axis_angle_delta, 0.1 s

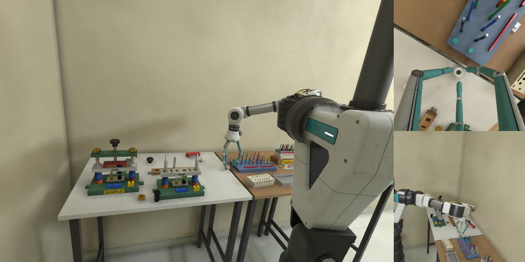R 158 -602 41, 0 0 -100, -36 93 0, 41, tips 0 -27 199, 23 13 199, -24 14 199. Base. Camera 321 417 515, 3 -96 -28, -99 -7 10

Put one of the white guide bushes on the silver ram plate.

position: 0.0 0.0 -0.7; gripper: 4.1; thumb: 0.0 0.0 0.0; index: 0.0 0.0 0.0; middle: 0.0 0.0 0.0
base: 0.0 0.0 0.0
